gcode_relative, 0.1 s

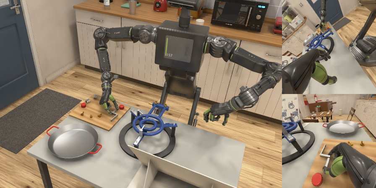R 369 -292 26, 12 63 -76, 98 -19 0, 25, tips 16 19 124, 15 74 125, 7 43 68, -10 40 60, -21 39 55. L 395 299 166, -4 -1 -100, -1 100 -1, 66, tips 15 -6 124, 23 -87 125, 6 -87 125, -10 -40 66, -22 -39 60. Base. Camera 1446 280 967, -78 -29 -56, -37 93 3

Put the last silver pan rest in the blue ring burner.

T1 G91 G1 X0.3 Y0.1 Z5.1 A0.0 B0.0 C0.0 S10.6
T1 M100 (middle) 0.0 0.0 -1.4
T2 G91 G1 X0.0 Y0.0 Z0.0 A0.0 B0.0 C0.0 S66.4
